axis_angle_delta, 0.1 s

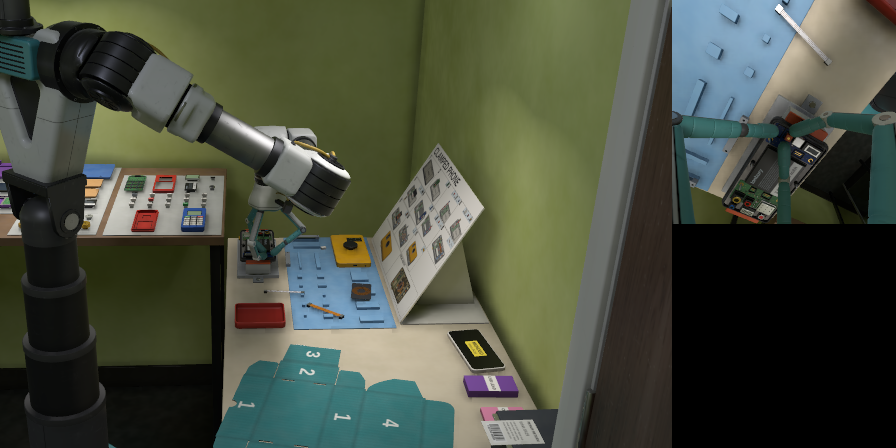R 456 -175 823, 0 0 -100, -67 75 0, 15, tips 0 -14 167, 12 7 167, -12 7 167. Base. Camera -912 -1261 1677, 77 50 -39, 56 -82 4

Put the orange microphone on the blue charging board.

position: 0.0 0.0 0.6; rotation: 0.99 0.14 -0.03 0.1; gripper: 1.7; thumb: 0.0 -0.2 0.1; index: 0.0 0.0 0.0; middle: -0.2 0.1 0.0
base: 0.0 0.0 0.0
